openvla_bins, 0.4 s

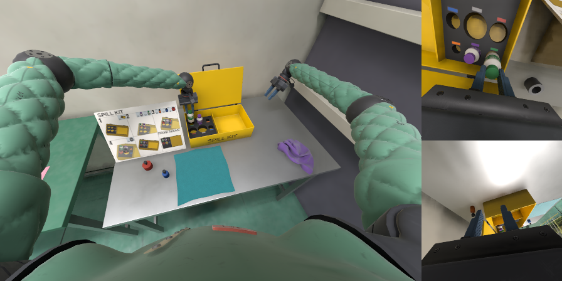R 395 -305 968, -50 67 54, 22 71 -67, 40. L -136 -191 918, 0 61 79, -97 19 -14, 26. Base. Head -5 52. Camera 752, 0 -61 -79

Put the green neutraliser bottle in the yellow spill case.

128 128 128 128 128 128 92 127 129 131 128 128 128 47 128 128 128 128 128
